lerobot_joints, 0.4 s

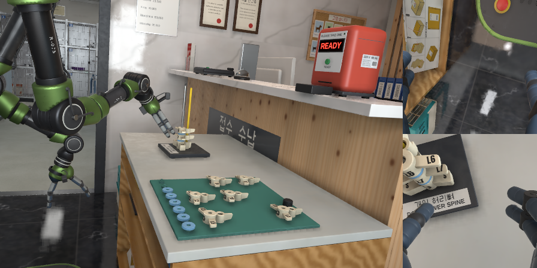R joints -44 7 102 3 -56 127, 526 129 861, 60 -6 -80, -13 -99 -2, 85, tips 0 -52 146, 12 51 147, -12 50 147. L joints 4 -33 92 0 -85 0, 165 227 548, 24 2 -97, -97 -7 -24, 126, tips 0 75 145, 12 -74 147, -12 -74 147. Torso joints 583. Base. Camera 172 -1076 1118, 38 90 -21, 93 -36 9
{"right_j1.pos": -44.2, "right_j2.pos": 7.3, "right_j3.pos": 102.3, "right_j4.pos": 3.1, "right_j5.pos": -56.3, "right_j6.pos": 127.5, "right_grip.pos": 68, "right_thumb_x.pos": 0.0, "right_thumb_y.pos": -51.9, "right_thumb_z.pos": 145.6, "right_index_x.pos": 11.5, "right_index_y.pos": 50.8, "right_index_z.pos": 146.8, "right_middle_x.pos": -11.5, "right_middle_y.pos": 50.2, "right_middle_z.pos": 146.6, "left_j1.pos": 3.9, "left_j2.pos": -33.4, "left_j3.pos": 92.2, "left_j4.pos": 0.2, "left_j5.pos": -84.7, "left_j6.pos": 0.3, "left_grip.pos": 100, "left_thumb_x.pos": 0.0, "left_thumb_y.pos": 75.2, "left_thumb_z.pos": 145.4, "left_index_x.pos": 11.5, "left_index_y.pos": -74.1, "left_index_z.pos": 146.5, "left_middle_x.pos": -11.5, "left_middle_y.pos": -74.1, "left_middle_z.pos": 146.5, "t1.pos": 583.3, "forward.pos": 0.0, "left.pos": 0.0, "turn_left.pos": 0.0}

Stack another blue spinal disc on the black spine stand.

{"right_j1.pos": -37.0, "right_j2.pos": -0.3, "right_j3.pos": 112.1, "right_j4.pos": 1.4, "right_j5.pos": -60.5, "right_j6.pos": 143.2, "right_grip.pos": 38, "right_thumb_x.pos": 0.0, "right_thumb_y.pos": -31.7, "right_thumb_z.pos": 129.1, "right_index_x.pos": 11.5, "right_index_y.pos": 30.3, "right_index_z.pos": 130.3, "right_middle_x.pos": -11.5, "right_middle_y.pos": 29.7, "right_middle_z.pos": 130.2, "left_j1.pos": 3.9, "left_j2.pos": -33.3, "left_j3.pos": 92.2, "left_j4.pos": 0.2, "left_j5.pos": -84.7, "left_j6.pos": 0.4, "left_grip.pos": 100, "left_thumb_x.pos": 0.0, "left_thumb_y.pos": 75.2, "left_thumb_z.pos": 145.4, "left_index_x.pos": 11.5, "left_index_y.pos": -74.1, "left_index_z.pos": 146.5, "left_middle_x.pos": -11.5, "left_middle_y.pos": -74.1, "left_middle_z.pos": 146.5, "t1.pos": 583.3, "forward.pos": 0.0, "left.pos": 0.0, "turn_left.pos": 0.0}
